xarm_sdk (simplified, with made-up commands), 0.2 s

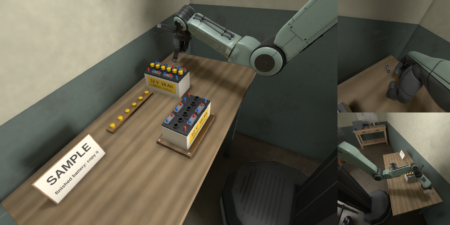R 701 -186 73, 19 8 -98, 34 -94 -1, 14, tips 22 33 129, 23 80 131, 8 52 89, -13 49 79. Base. Camera 239 571 539, 42 -58 -70, -85 -52 -9
arm.set_servo_cartesian([700.8, -186.4, 72.8, -179.3, -12.2, 19.8])
arm.set_gripper_position(103)
arm.move_thumb(22.2, 33.0, 128.9)
arm.move_index(23.4, 80.2, 130.6)
arm.move_middle(8.3, 52.0, 89.2)
arm.move_ring(-13.3, 48.7, 79.4)
base.move(0.0, 0.0, 0.0)

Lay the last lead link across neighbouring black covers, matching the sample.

arm.set_servo_cartesian([724.3, -216.3, 55.2, -180.0, -14.6, 8.3])
arm.set_gripper_position(101)
arm.move_thumb(22.2, 32.8, 128.9)
arm.move_middle(8.3, 52.0, 89.3)
arm.move_ring(-13.3, 48.7, 79.2)
base.move(0.1, 0.0, 0.0)
